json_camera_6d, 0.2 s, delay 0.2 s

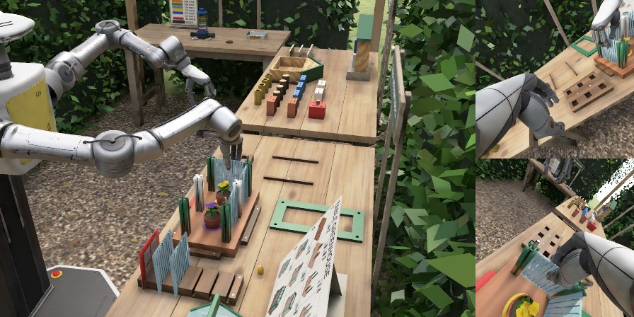R -29 18 1582, 0 87 50, 18 -49 85, 3, tips 17 39 134, 25 60 135, 7 58 135, -11 57 131. L -150 -223 1830, 1 88 47, -97 -10 22, 42, tips 14 -22 134, 25 -80 135, 6 -80 135, -11 -80 132. Base. Camera 926, -1 -88 -48
{"right": {"position": [-0.029, 0.018, 1.582], "rotation": [-0.984, -0.087, 0.157, 0.180, -0.494, 0.851], "gripper": 0.003, "thumb": [0.017, 0.039, 0.134], "index": [0.025, 0.060, 0.135], "middle": [0.007, 0.058, 0.135], "ring": [-0.011, 0.057, 0.131]}, "left": {"position": [-0.150, -0.223, 1.830], "rotation": [-0.243, 0.463, -0.852, -0.970, -0.103, 0.220], "gripper": 0.042, "thumb": [0.014, -0.022, 0.134], "index": [0.025, -0.080, 0.135], "middle": [0.006, -0.080, 0.135], "ring": [-0.011, -0.080, 0.132]}, "base": [0.000, 0.000, 0.000]}

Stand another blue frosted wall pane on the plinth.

{"right": {"position": [-0.029, -0.008, 1.567], "rotation": [-0.984, -0.086, 0.158, 0.180, -0.494, 0.850], "gripper": 0.013, "thumb": [0.016, 0.035, 0.134], "index": [0.025, 0.065, 0.135], "middle": [0.007, 0.065, 0.135], "ring": [-0.011, 0.065, 0.131]}, "left": {"position": [-0.150, -0.223, 1.829], "rotation": [-0.243, 0.464, -0.852, -0.970, -0.103, 0.220], "gripper": 0.042, "thumb": [0.014, -0.022, 0.134], "index": [0.024, -0.080, 0.135], "middle": [0.006, -0.079, 0.135], "ring": [-0.011, -0.080, 0.132]}, "base": [0.000, 0.000, 0.000]}
